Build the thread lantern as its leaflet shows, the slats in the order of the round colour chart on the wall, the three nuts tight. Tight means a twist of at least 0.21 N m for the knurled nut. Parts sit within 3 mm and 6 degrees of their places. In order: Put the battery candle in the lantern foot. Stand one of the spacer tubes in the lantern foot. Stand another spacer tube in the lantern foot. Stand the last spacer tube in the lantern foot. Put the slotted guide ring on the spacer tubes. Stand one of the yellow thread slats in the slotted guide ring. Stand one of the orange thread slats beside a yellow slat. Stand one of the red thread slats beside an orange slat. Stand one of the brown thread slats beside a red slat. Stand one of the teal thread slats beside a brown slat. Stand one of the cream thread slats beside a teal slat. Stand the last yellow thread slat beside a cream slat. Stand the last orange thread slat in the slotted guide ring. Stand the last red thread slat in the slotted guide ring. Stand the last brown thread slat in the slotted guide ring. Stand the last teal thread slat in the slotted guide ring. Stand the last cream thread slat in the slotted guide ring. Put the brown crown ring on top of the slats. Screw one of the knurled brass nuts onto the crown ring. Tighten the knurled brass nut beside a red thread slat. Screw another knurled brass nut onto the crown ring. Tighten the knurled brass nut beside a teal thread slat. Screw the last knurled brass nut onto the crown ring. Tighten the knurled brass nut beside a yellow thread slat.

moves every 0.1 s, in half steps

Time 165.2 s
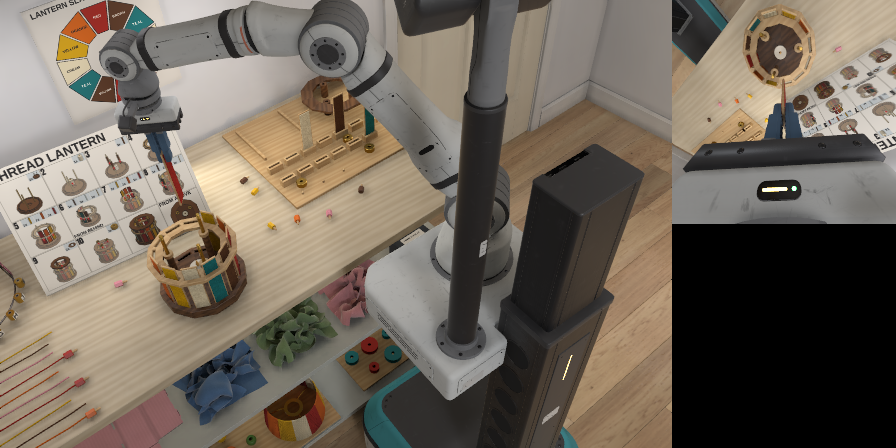C546 R393691485500600500400500495004e484623469

R422528414499480503500
R427542420499484503500
R446558440
R468568465500496500500
R487562489
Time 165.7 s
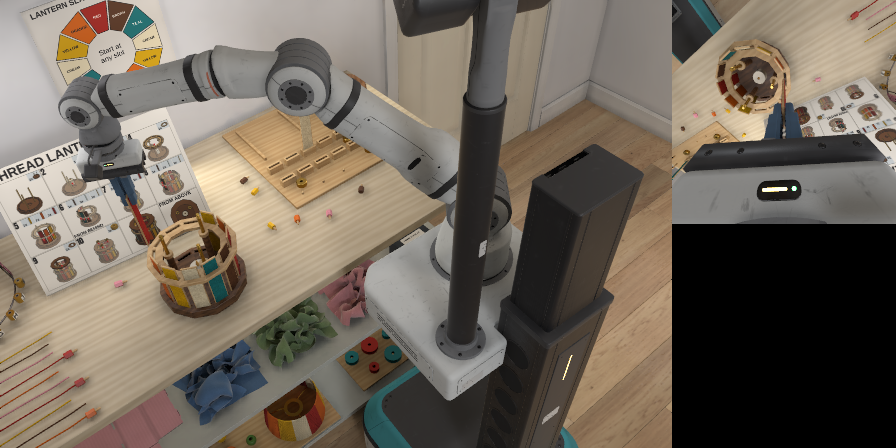C546 R378703468500600500401500483004e470635463

R496548497
R501526502498500501500
R503510501
hold
hold
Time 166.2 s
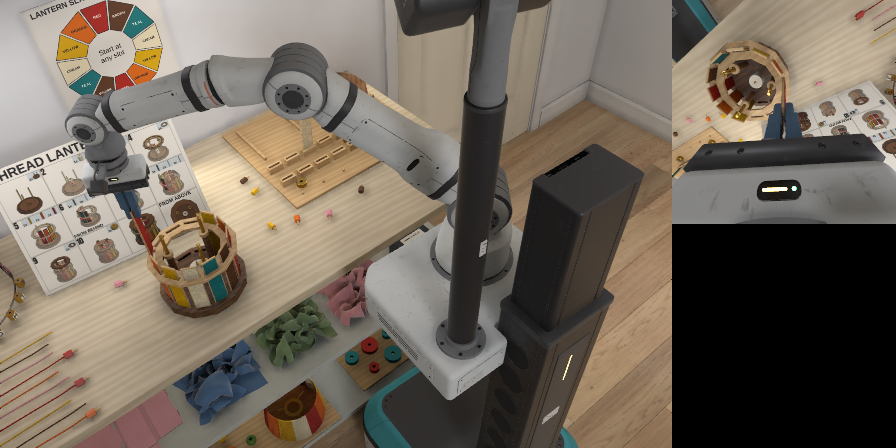C546 R377710468500600499401499483004e469636463

hold
R500506500
R500514500
R499520498
R500522500
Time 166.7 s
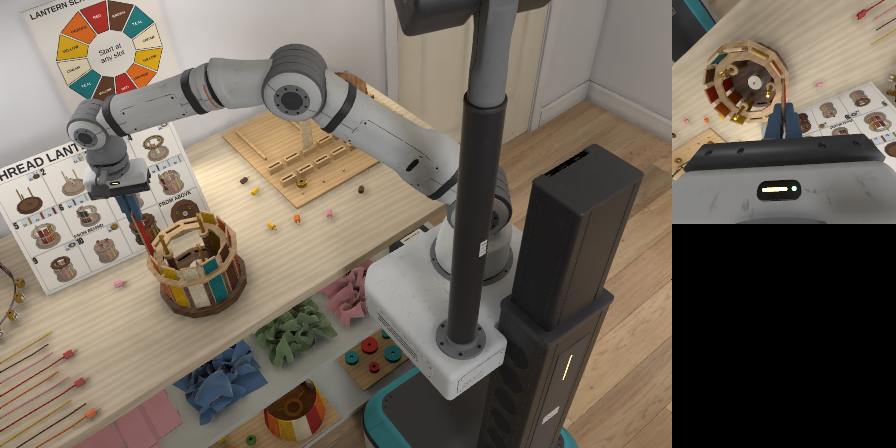C546 R377713467500600499401499483004e469637463

R502536499
R502552499
R500570500
R500578500
R500576500
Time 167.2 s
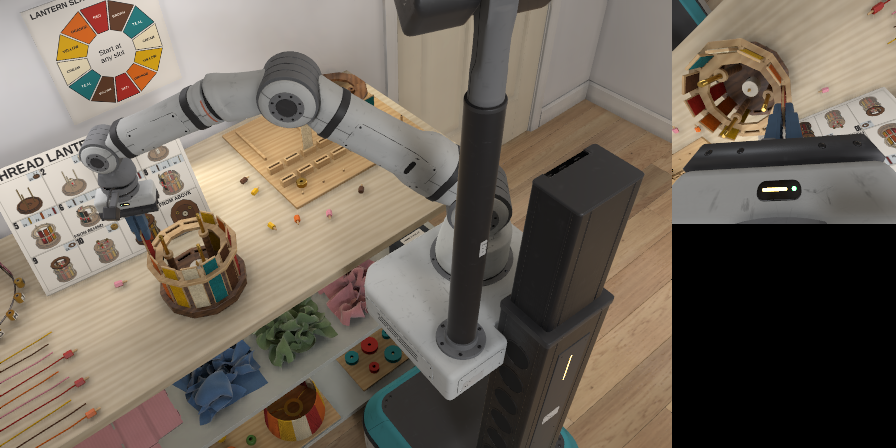C546 R377728468500600499401500483004e466640463

R502568499
R502548499
R502534499
R500524500
R500522500
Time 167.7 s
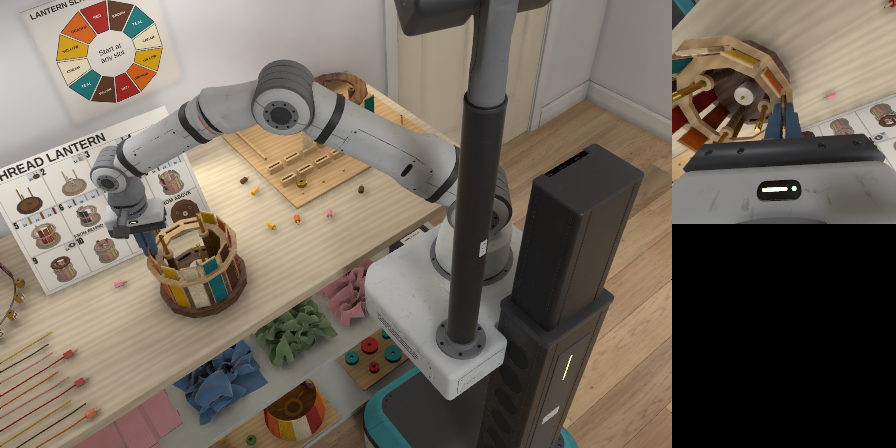C546 R377739468499600499401499483004e463644463

R500514500500500500500
hold
hold
R500504500500500500517
hold
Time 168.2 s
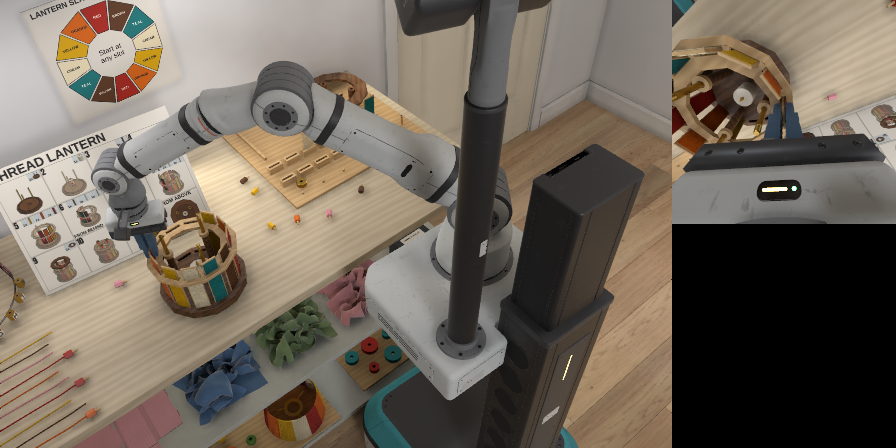C546 R377740468499600499401499483009e463644463

hold
hold
hold
hold
R500490500
R500474500
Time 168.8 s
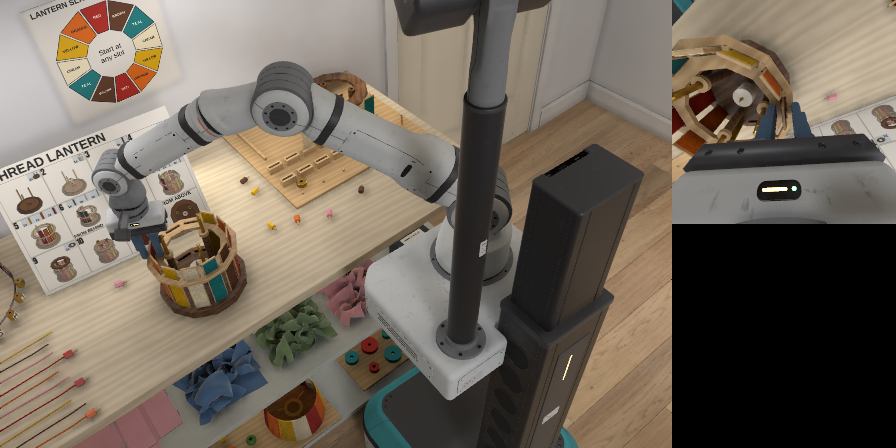C546 R377739468499600499401499483021e463644463

R500448500
R500424500
R505416506
R517432520
R535454545500504500500
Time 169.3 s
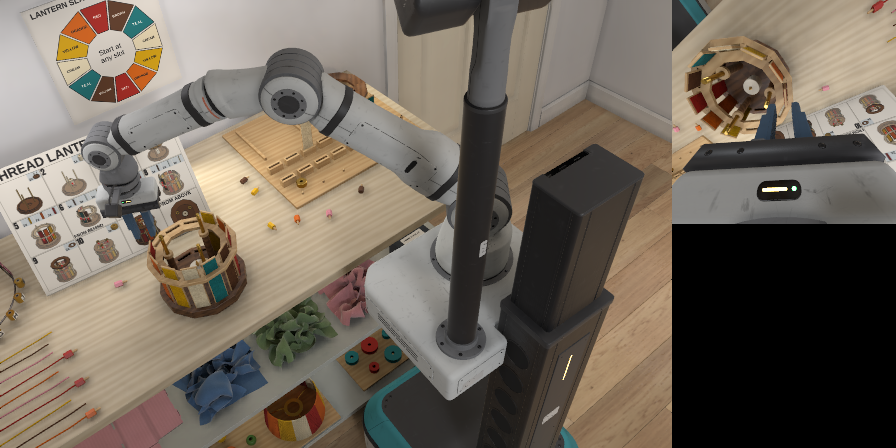C546 R379723469499600499401499483021e468638464

R555472571500508500500
R568484589500514500500
R576492594499518498500
R576496594501522497500
R574498595502526499500
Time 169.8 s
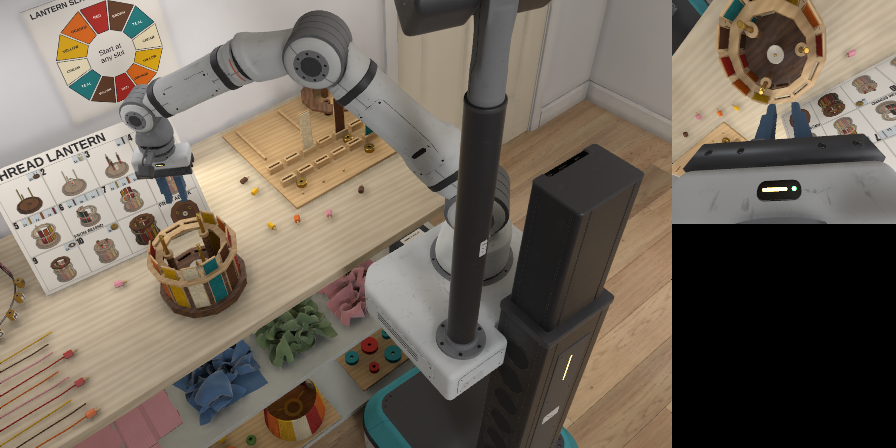C546 R394719490499600499400499495021e480627472

R574500595500528500500
R574500595500528500500
R574500595500526500500
R576498594502526499500
R576498594501528497500
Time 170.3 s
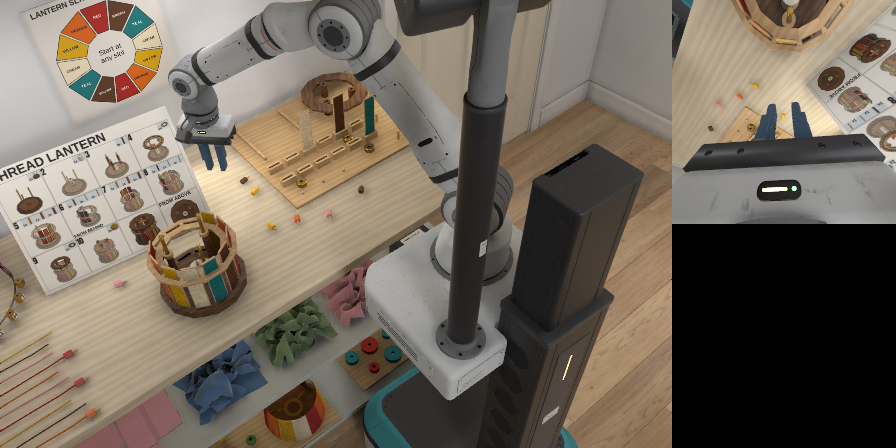C546 R413719514499600499402499519021e491621481

R574498595501528497500
R574500595500528500500
R574500595500526500500
R576498594500526500500
R574500595502528499500
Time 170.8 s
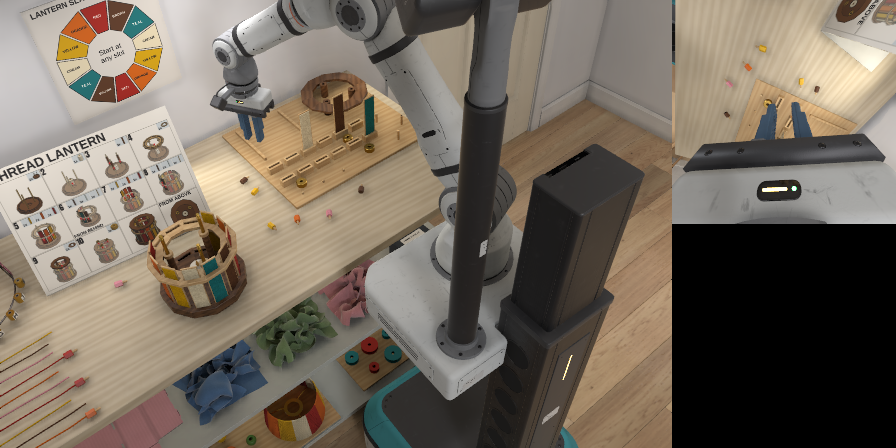C546 R431719537499600499409499542021e499619490

R574500595502528499500
R574500595502528499500
R573500593500526500500
R574500595500526500500
R574500595502528499500
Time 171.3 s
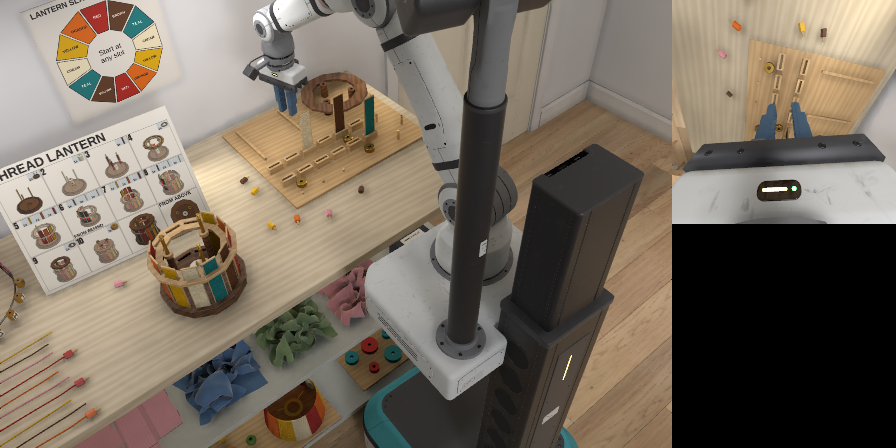C546 R450719561499600499421499562021e507620500

R574500595501528497500
R573504593502526499500
R574508595500524500500
R572518591500520500500
R567530587500516500500
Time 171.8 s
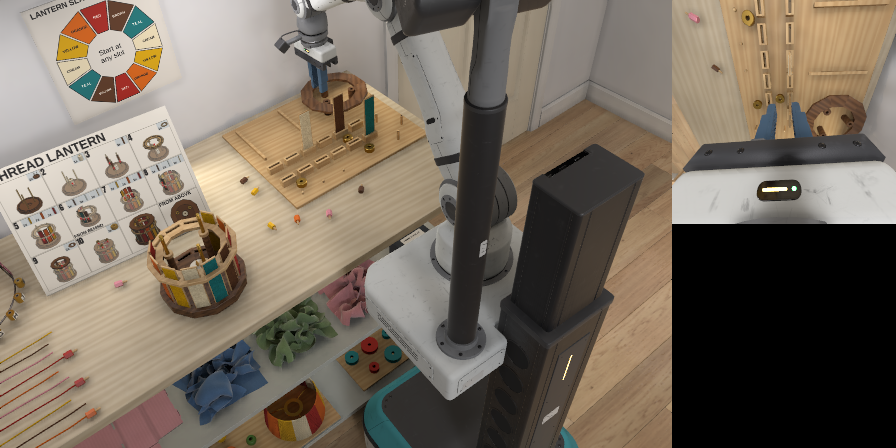C546 R468721585499600499437500578021e512625512

R553540567502510499500
R531540538
R512530514
R503516501
R500504500
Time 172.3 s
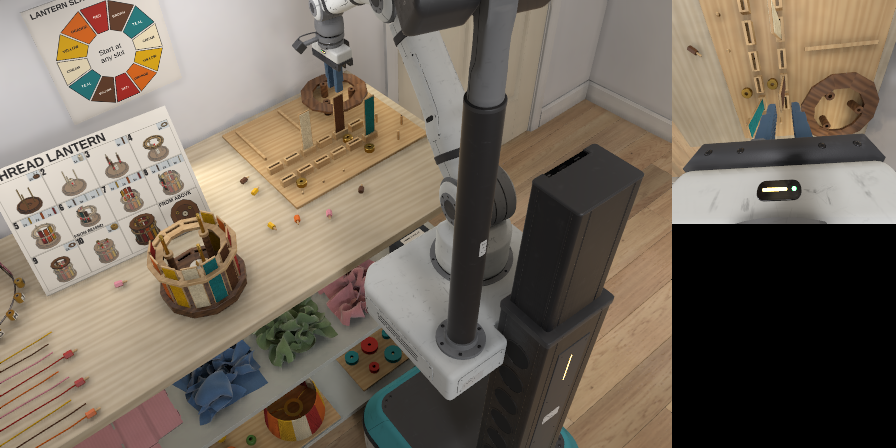C546 R475729594499600500440500580021e514630520

hold
hold
R500510500500500500505
R500522500
R499536498
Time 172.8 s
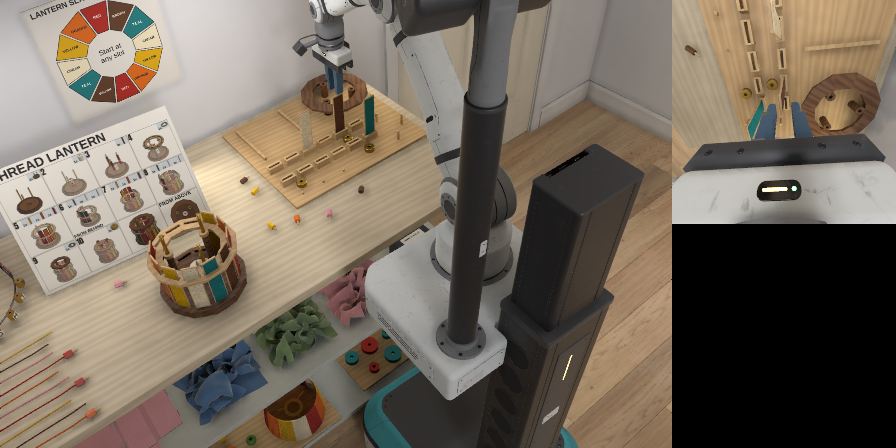C546 R475731594499600500440499580023e513631521

R499542498
R499540498
R500530500
R500516500
hold
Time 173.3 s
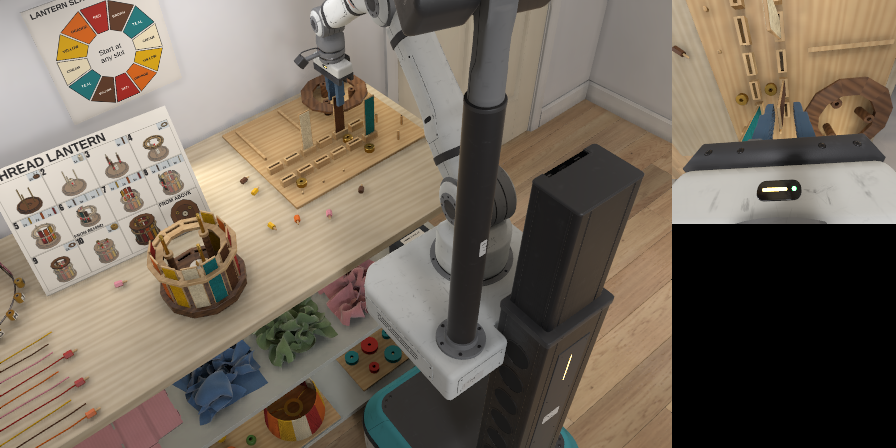C546 R475739594499600500440500580026e512634523

hold
hold
R500500500500500500474
hold
hold
hold
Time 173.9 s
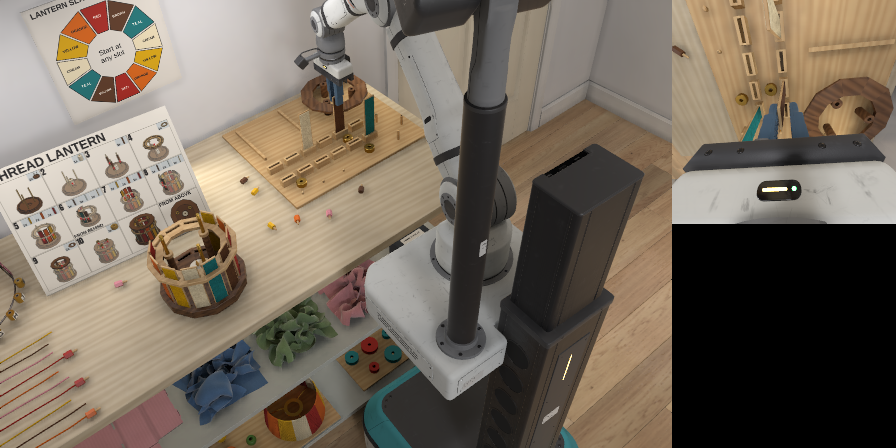C546 R475740594499600500440500580011e512634523

hold
hold
hold
hold
R500490500
R500474500
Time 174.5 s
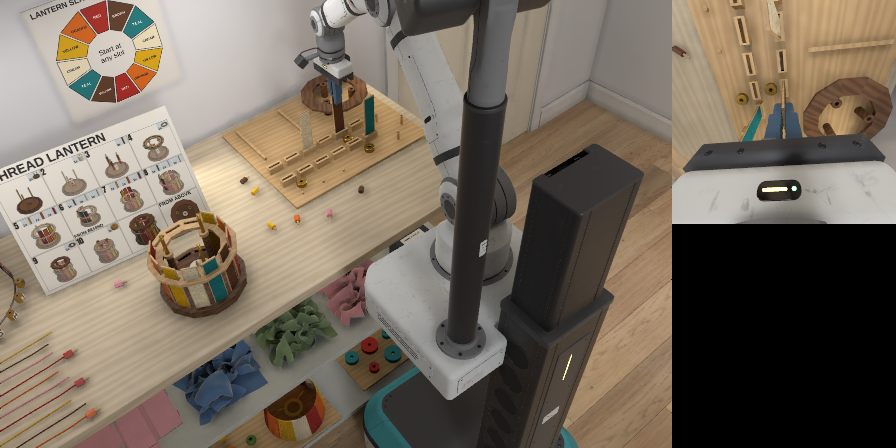C546 R475738594499600500440499580004e512633523

R500444500
R502412499
R497390495
R491382487
R476390472500496500500
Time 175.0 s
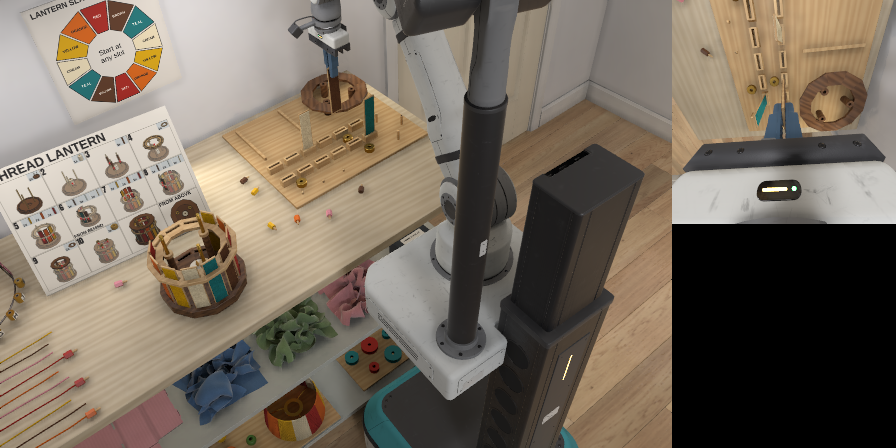C546 R474715593499600500440499580004e515626516

R461400455500494500500
R447416437500490500500
R436430425500486500500
R430446417497484499500
R426458414497484499500
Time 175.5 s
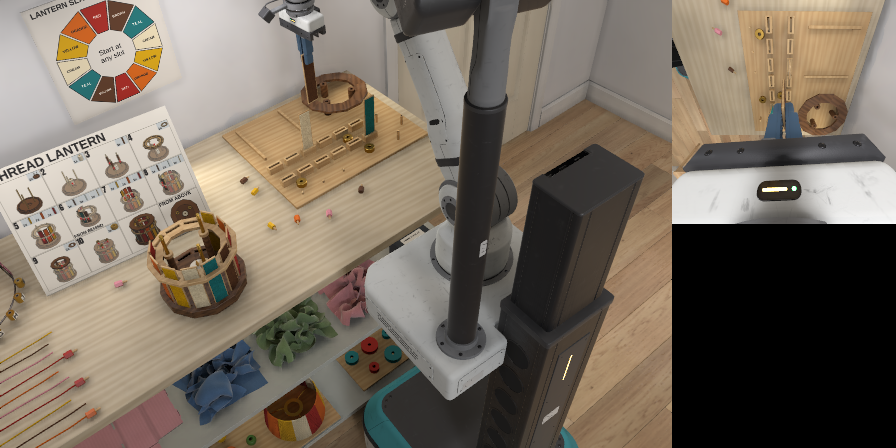C546 R460697575499600500432500573004e513618503

R423468412498486501500
R424474409500486500500
R423480407500486500500
R423486407500486500500
R421490408498486501500
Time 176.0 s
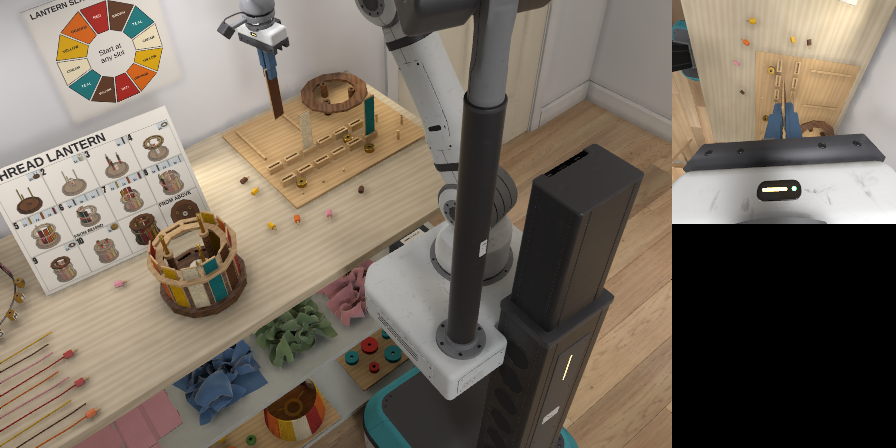C546 R440691552500600500424500564004e509615492

R423492407498486501500
R421496408498486501500
R423498407500488500500
R421500408500488500500
R420500406501488502500
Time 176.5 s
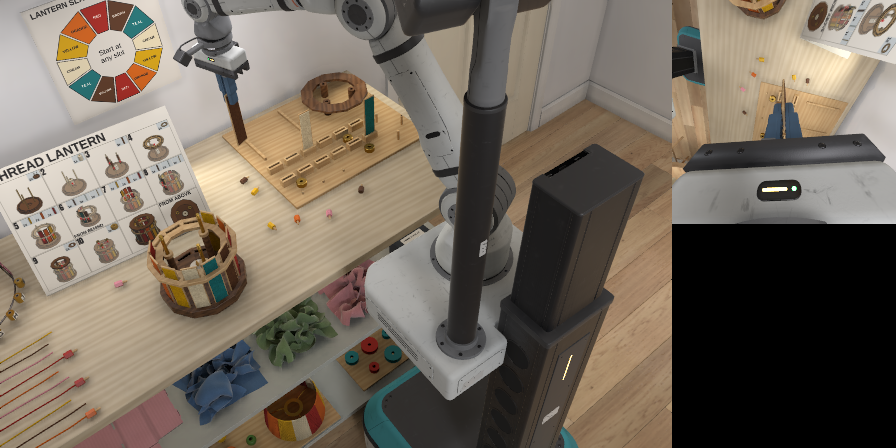C546 R421691529500600500417500555004e501616484

R421502408499486503500
R423502407498486501500
R423504407498486501500
R420506406500488500500
R420510406500486500500
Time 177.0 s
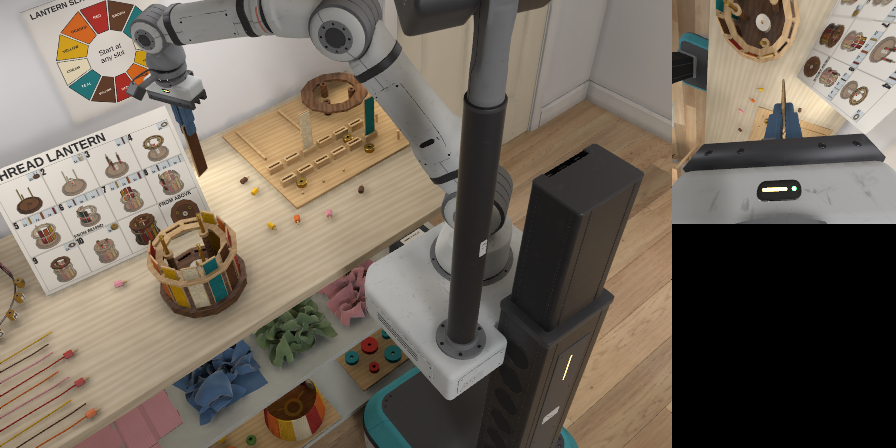C546 R401691506500600500411500545004e490620477

R421516408498486501500
R424524409498486501500
R425530411498488501500
R429544415501490502500
R437560427500494500500
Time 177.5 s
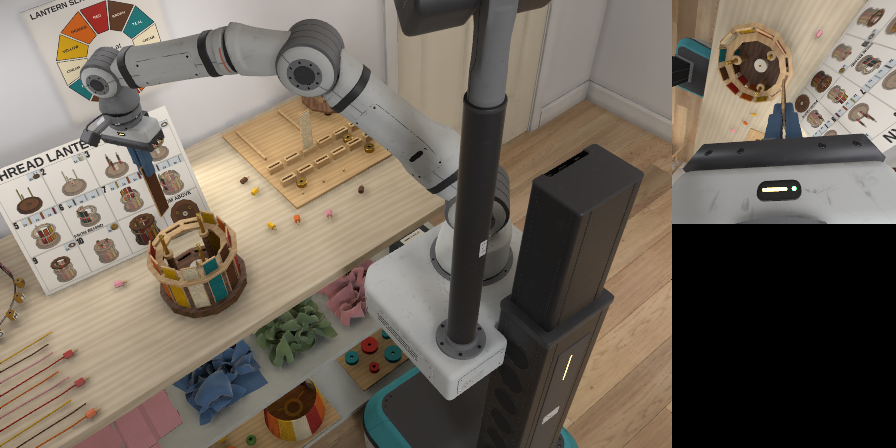C546 R382700483500600500407500536004e475631470

R456566446498496501500
R476558472498498501500
R493538490
hold
hold
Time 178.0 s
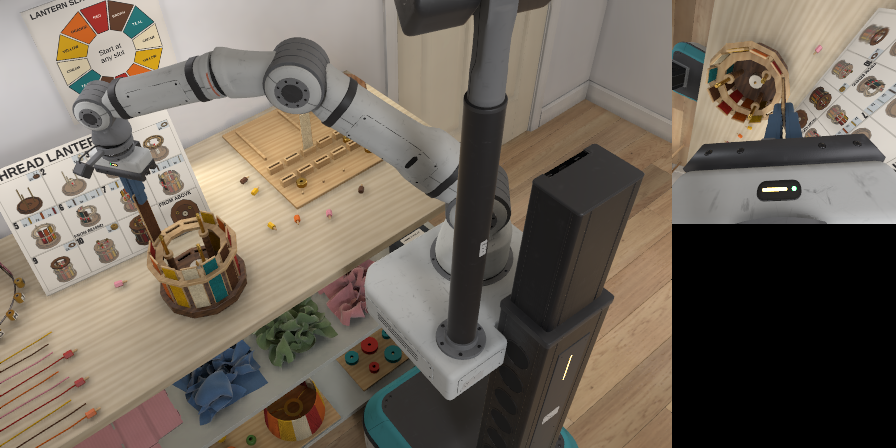C546 R378710478500600499406500535004e469637467

R503500501
hold
hold
R500506500
R500514500
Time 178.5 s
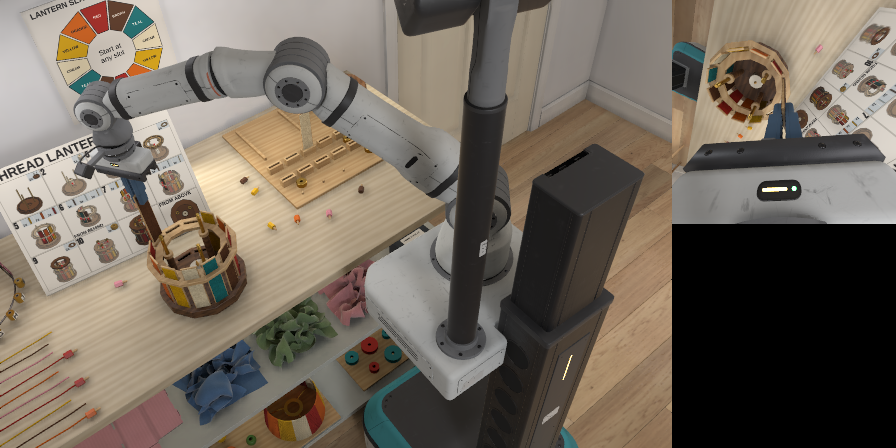C546 R378711478500600499406500535004e469637467

R500520500
R500524500
R502536499
R502552499
R500570500
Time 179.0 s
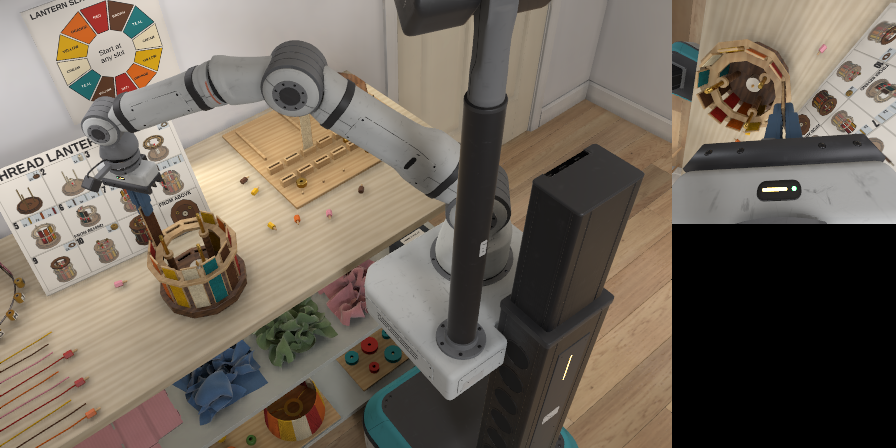C546 R378720478500600499406500535004e468638468

R500578500
R500576500
R502566499
R500548500
R500534500
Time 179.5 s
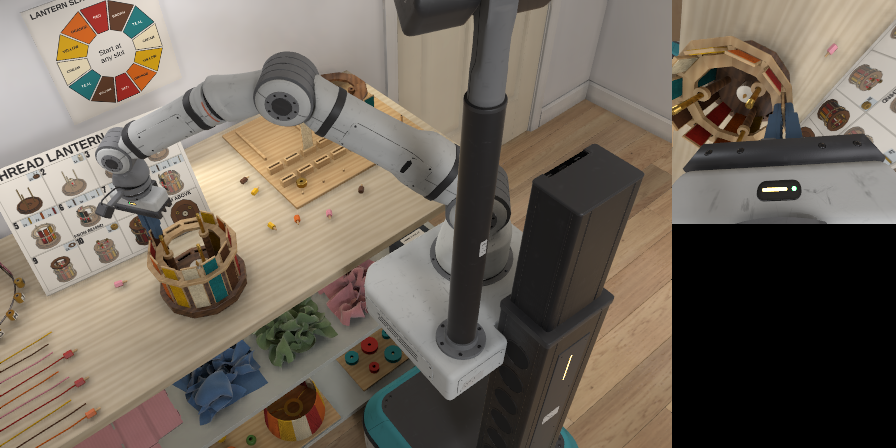C546 R378736478500600499406500535004e464643468

R500524500
R500520500
R502514499
R502506499500498500500
hold
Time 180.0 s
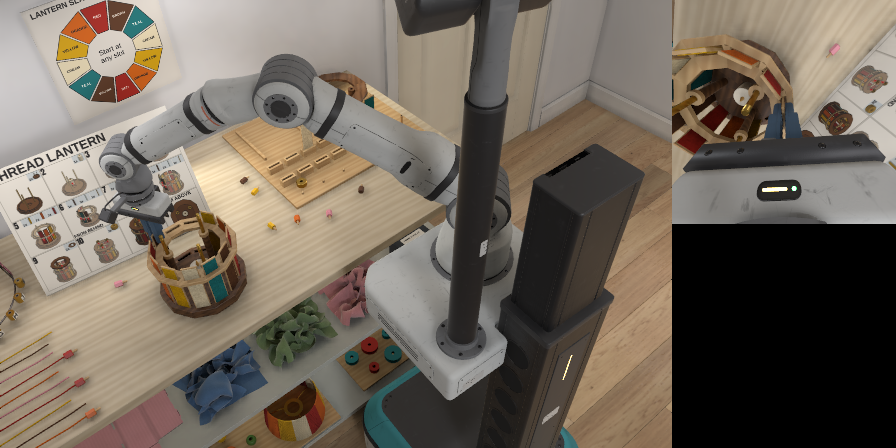C546 R378739478499600500406499534004e463644468

R500504500
hold
R500504500500500500522
hold
hold
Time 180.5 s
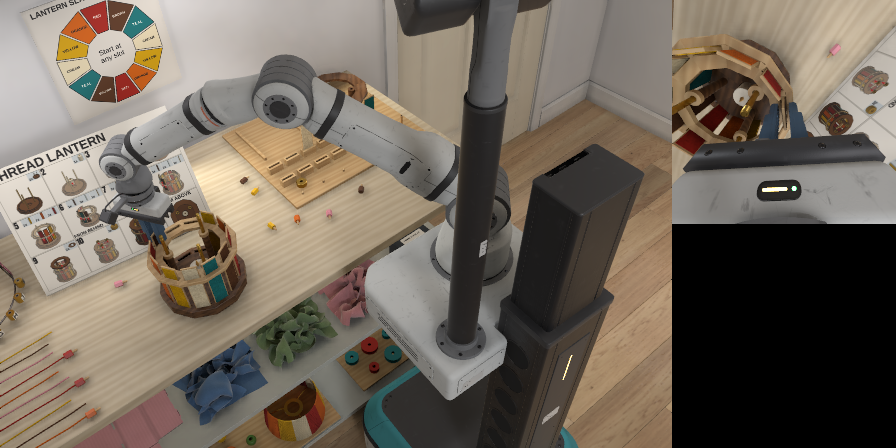C546 R378740478499600500406500534018e463645468

hold
hold
hold
R500490500
R500474500
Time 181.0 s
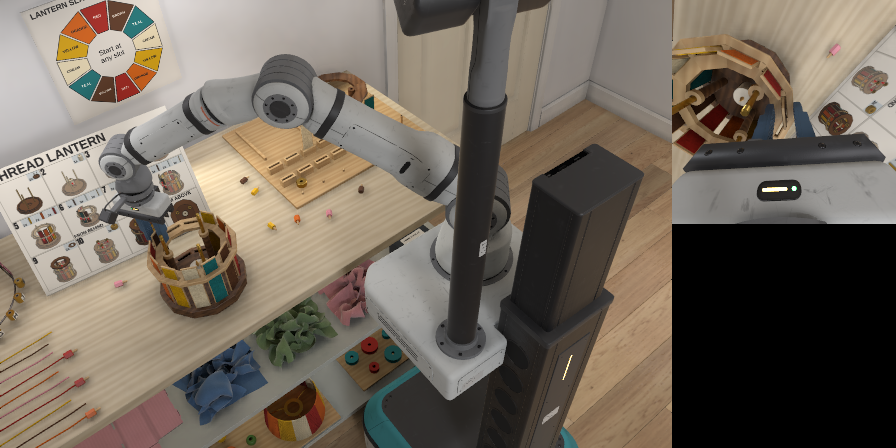C546 R378739478499600500406499534026e463644468

R512452510500502500500
R530432527
R552426548500506500500
R570438565500508500500
R580458576499512498500
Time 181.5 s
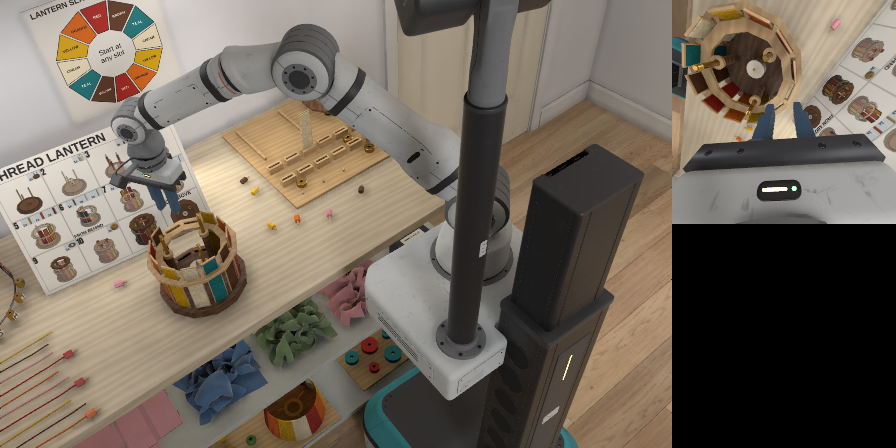C546 R389724488499600500408499538026e473633471

R584472580499514498500
R587480581500514500500
R587484581500514500500
R587488581502514499500
R587492581501514497500
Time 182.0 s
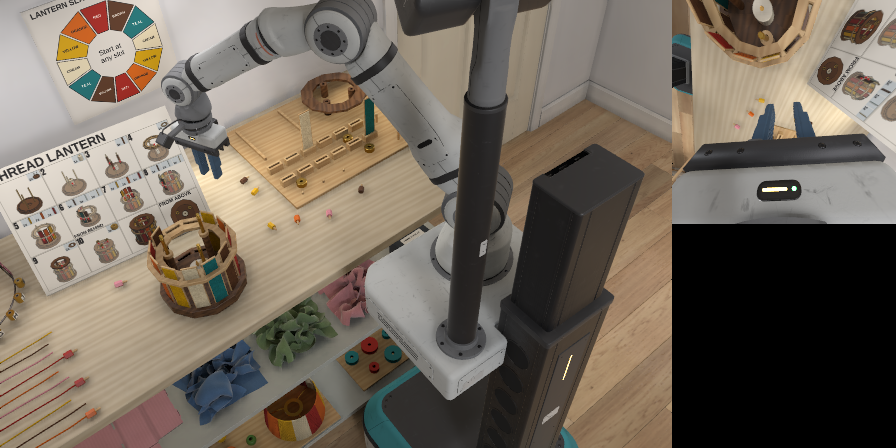C546 R410720509499600500413499549026e488622479

R588496583501514497500
R588496583500514500500
R590498582500514500500
R589498580500514500500
R587500581502514499500
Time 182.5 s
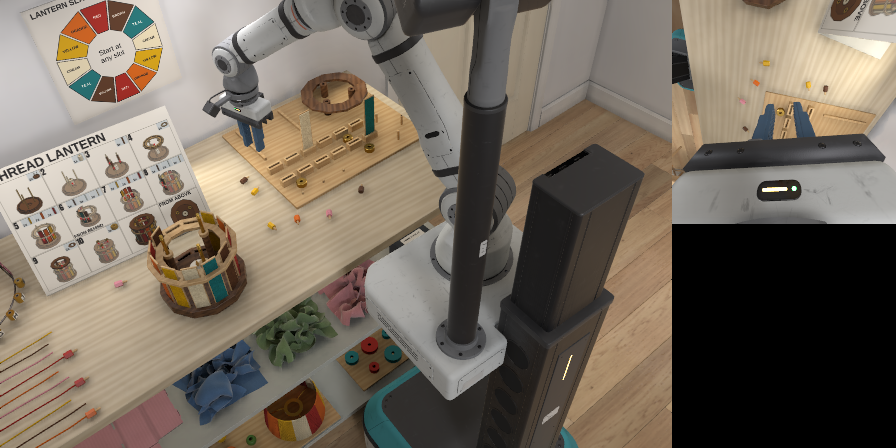C546 R432719529499600499420499559026e501616485

R588500583502512499500
R588500583501512497500
R588498583499514498500
R587500581500514500500
R587500581502514499500
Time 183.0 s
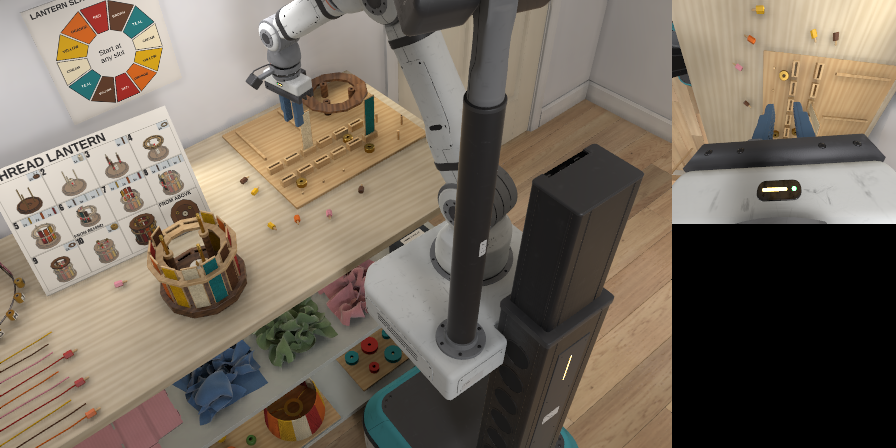C546 R454719550499600499427499568026e510615492

R587500581502514499500
R588498583502514499500
R588500583500512500500
R588500583500512500500
R587504581502512499500
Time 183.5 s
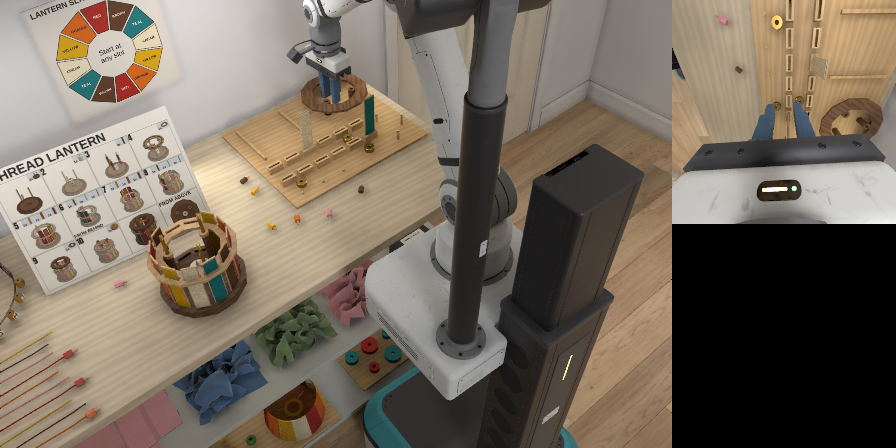C546 R476719571498600499435499576026e518616501

R587508581501512497500
R583518578501510497500
R580530576500508500500
R563538560
R538540534
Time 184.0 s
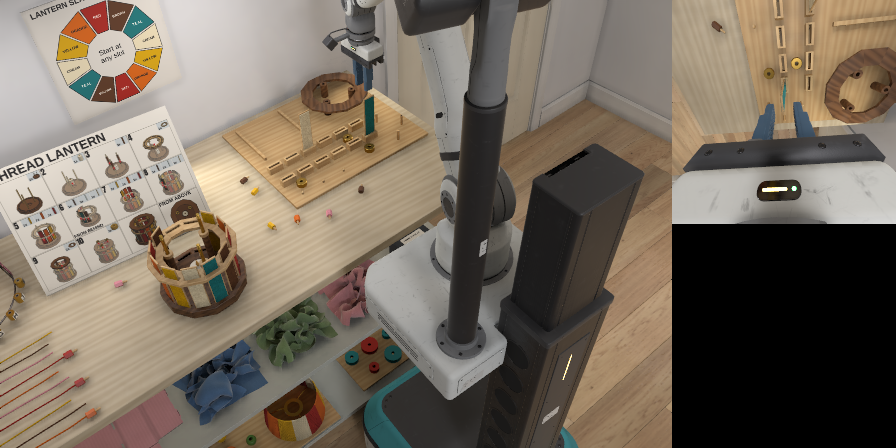C546 R495726589499600499440500580026e524621513

R513532511502500499500
R503516501
hold
hold
hold
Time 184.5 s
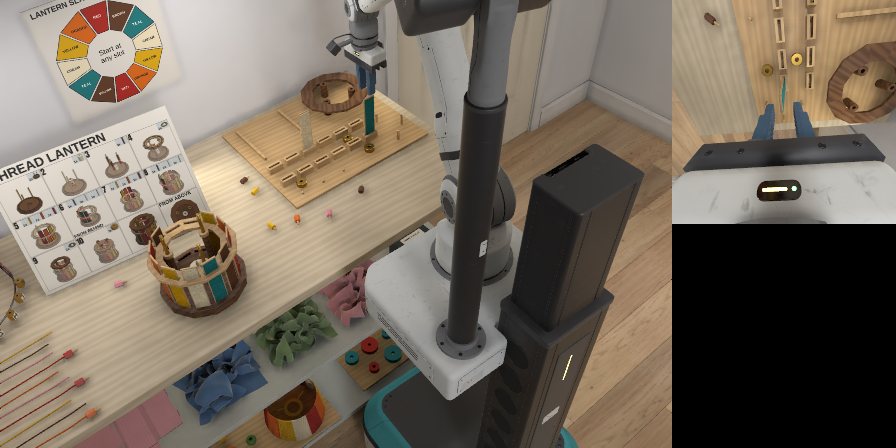C546 R496729589499600500440499580026e524622515

R500512500
R500524500
R500538500
R500540500
R500538500
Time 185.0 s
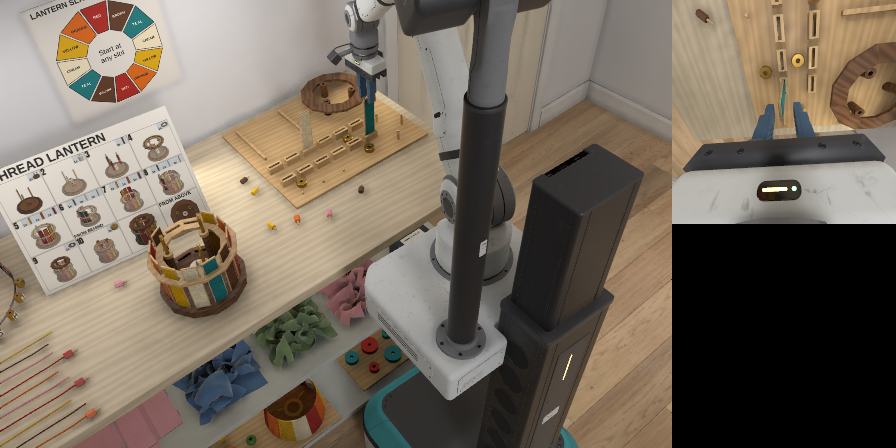C546 R496736590499600500440499580026e523625517

R500530500
R500518500
hold
hold
hold
R500498500500500500474
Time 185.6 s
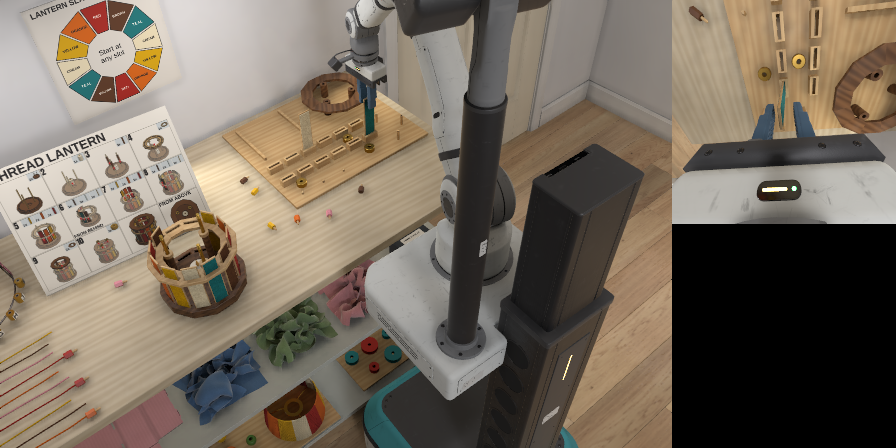C546 R496740590499600500440499580026e522626519

hold
hold
R500500500
hold
hold
R500492500
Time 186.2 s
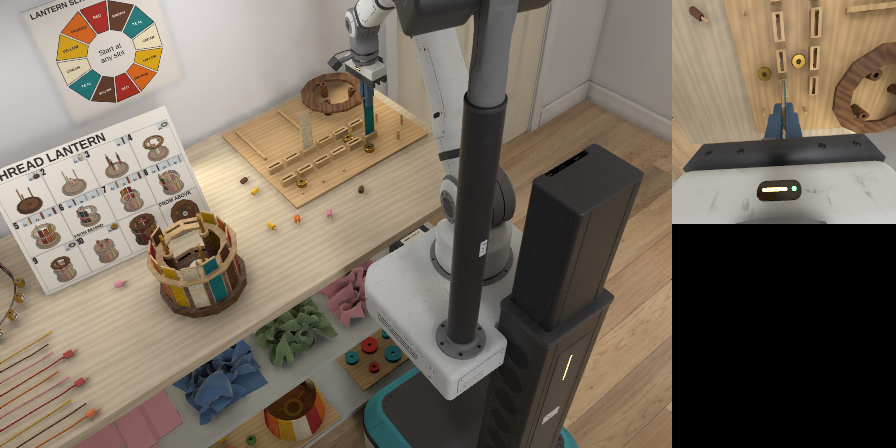C546 R496739590499600500440499580004e522626519

R500474500
R500444500
R500412500
R495390496
R489382488
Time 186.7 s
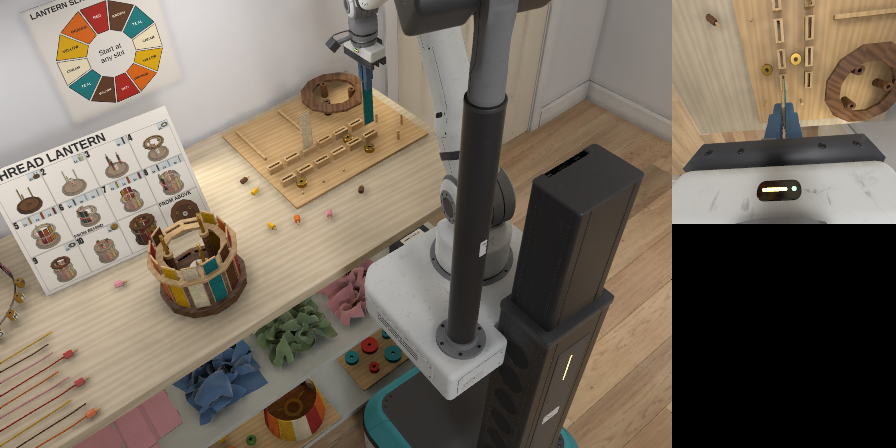C546 R495724589499600500440499580004e524621513

R474388475
R457400459
R438416446
R426432435
R419446427500498500500
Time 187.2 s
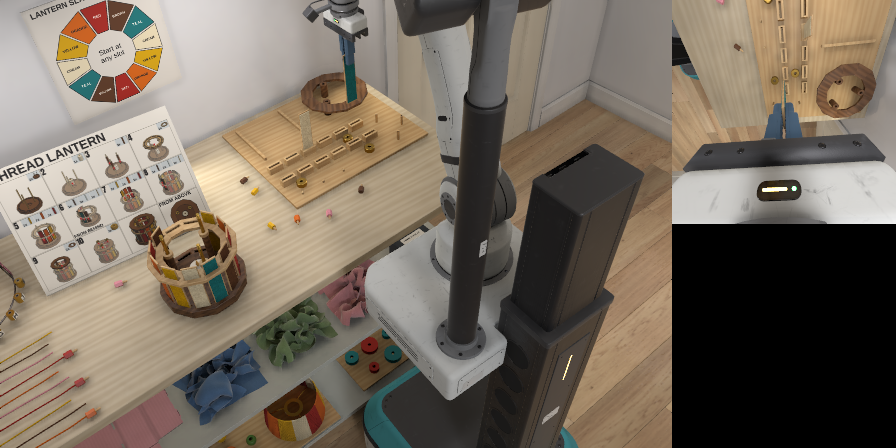C546 R484700579499600501440499580004e524613499

R416458424
R414468421
R411476420498498501500
R411482420
R410484418
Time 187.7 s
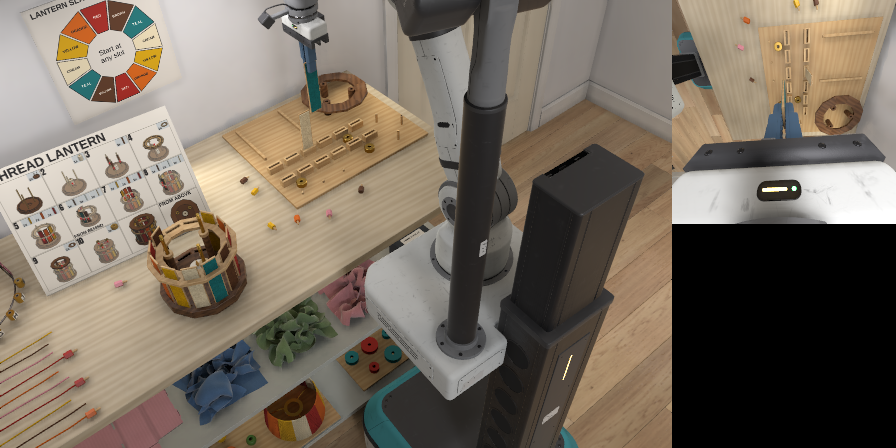C546 R462692559499600500439499579004e519610489

R410488418
R410492418500498500500
R410496418
R410498418
R410500418498498501500
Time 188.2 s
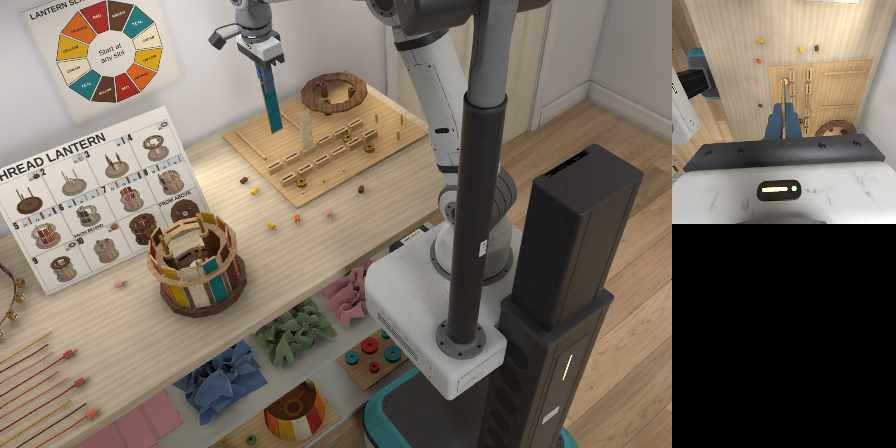C546 R440690538500600501438499579004e512611483

R410502418
R409502419
R410502418
R410504418501498502500
R410508418
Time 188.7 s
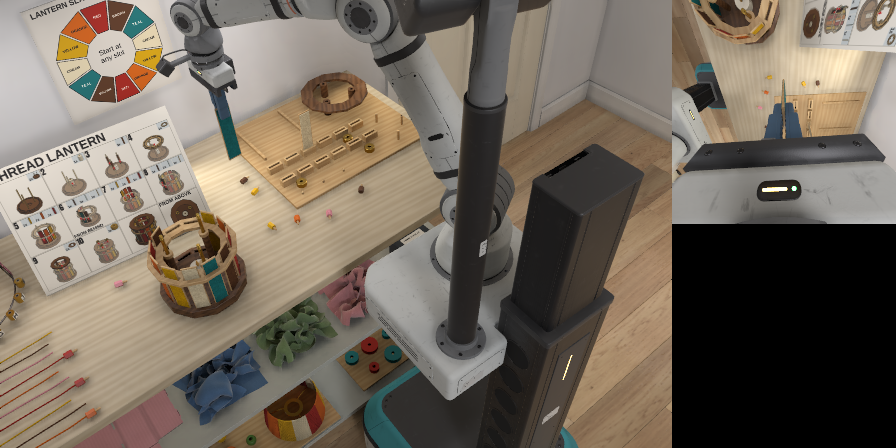C546 R417691517500600500437500578004e500615479

R410510418
R410516418498498501500
R411522420
R412530422
R419544427
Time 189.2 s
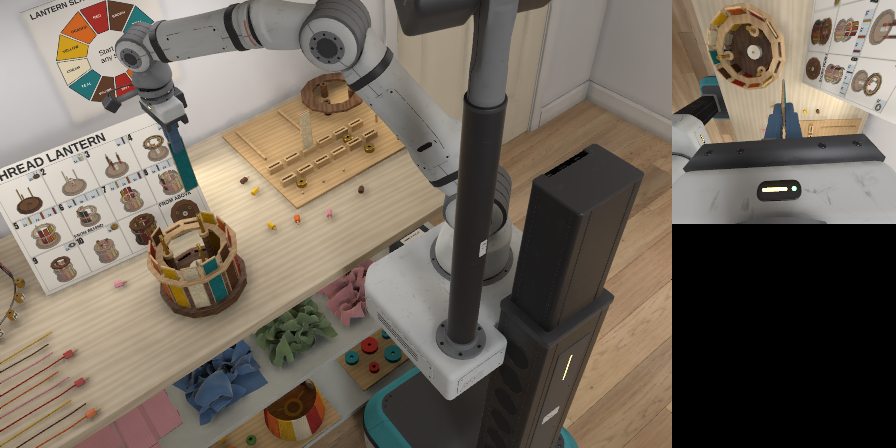C546 R395696497500600500436500577004e484624474

R430562435
R448566452
R471558474
R491538491
hold
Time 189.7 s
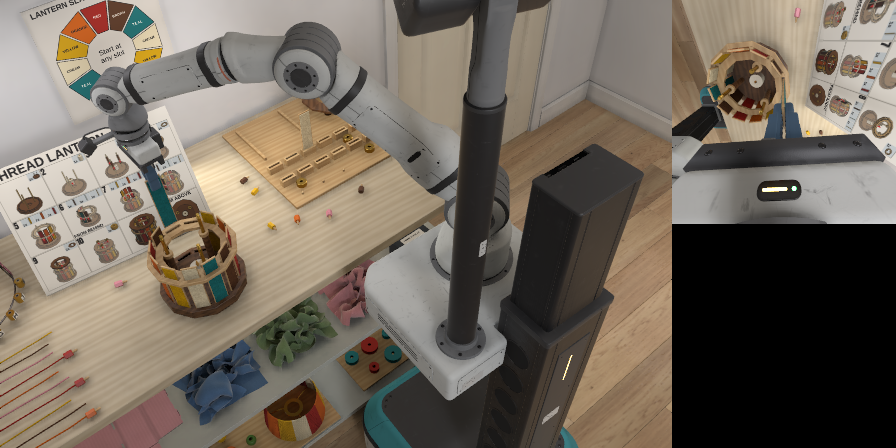C546 R384709487500600500436500577004e474632471

hold
R500498500500498500500
hold
hold
R500508500
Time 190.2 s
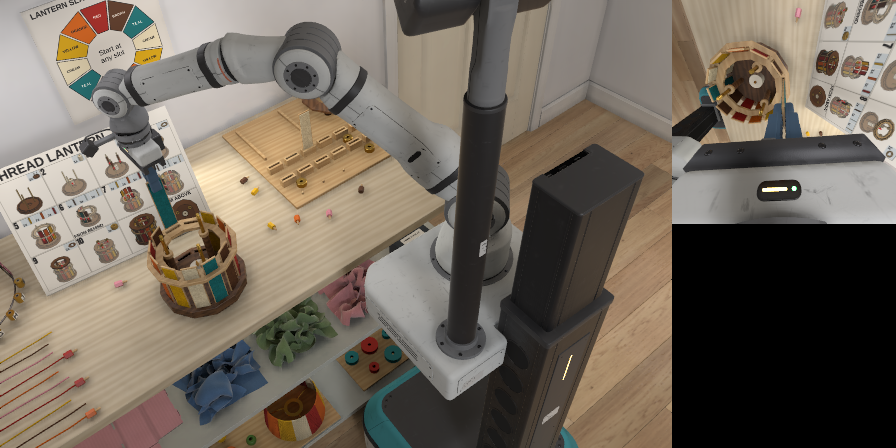C546 R384710487499600500436500577004e474632471

R500514500
R500520500
R500522500
R502536499
R502552499
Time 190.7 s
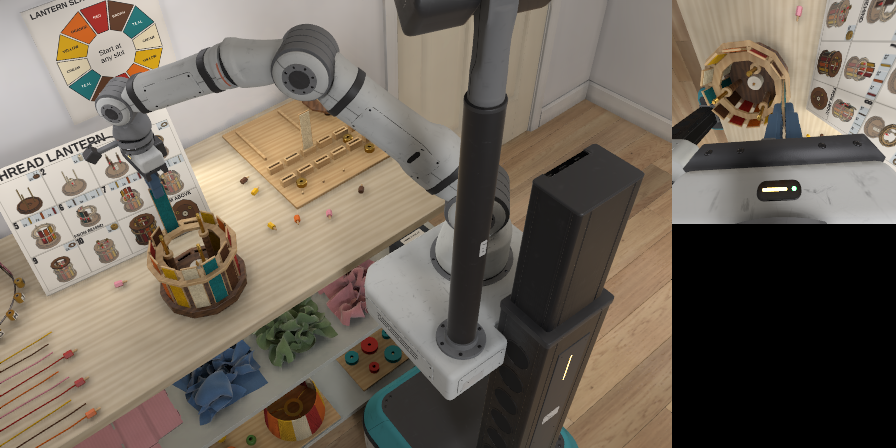C546 R384715487499600500436500577004e473634471

R500570500
R500578500498500501500
R500578500
R503566501
R502548499
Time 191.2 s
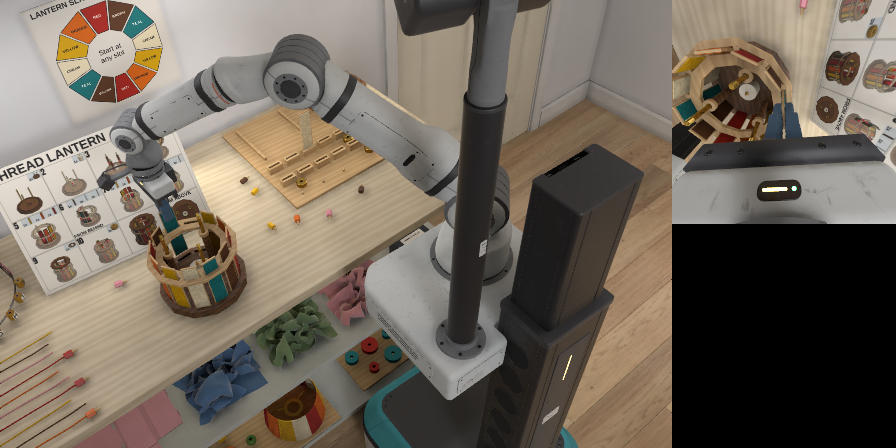C546 R384733487499600499436500577004e468638472

R500534500
R500524500
R500522500
hold
R500506500
